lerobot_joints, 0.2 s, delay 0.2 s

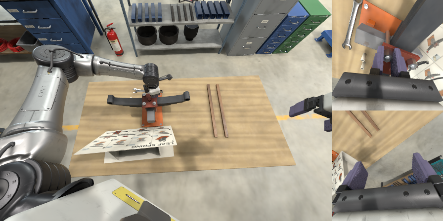R joints 116 54 -113 98 -76 86 -139, 530 -330 1237, 0 0 -100, 0 -100 0, 94. L joints 80 48 -104 104 78 -71 -166, 491 249 987, 0 0 -100, -70 -71 0, 18. Torso joints 471. Base. Camera 211 26 1595, 33 17 -93, 46 -89 0
{"right_j1.pos": 115.5, "right_j2.pos": 54.1, "right_j3.pos": -112.8, "right_j4.pos": 98.5, "right_j5.pos": -75.7, "right_j6.pos": 86.3, "right_j7.pos": -139.0, "right_grip.pos": 100, "left_j1.pos": 79.8, "left_j2.pos": 48.3, "left_j3.pos": -104.2, "left_j4.pos": 103.9, "left_j5.pos": 77.7, "left_j6.pos": -70.7, "left_j7.pos": -166.2, "left_grip.pos": 19, "t1.pos": 471.1, "forward.pos": 0.0, "left.pos": 0.0, "turn_left.pos": 0.0}

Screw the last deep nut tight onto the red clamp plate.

{"right_j1.pos": 115.5, "right_j2.pos": 54.1, "right_j3.pos": -112.8, "right_j4.pos": 98.5, "right_j5.pos": -75.7, "right_j6.pos": 86.3, "right_j7.pos": -139.0, "right_grip.pos": 100, "left_j1.pos": 79.8, "left_j2.pos": 48.2, "left_j3.pos": -104.1, "left_j4.pos": 103.8, "left_j5.pos": 77.7, "left_j6.pos": -70.8, "left_j7.pos": -166.1, "left_grip.pos": 35, "t1.pos": 471.2, "forward.pos": 0.0, "left.pos": 0.0, "turn_left.pos": 0.0}
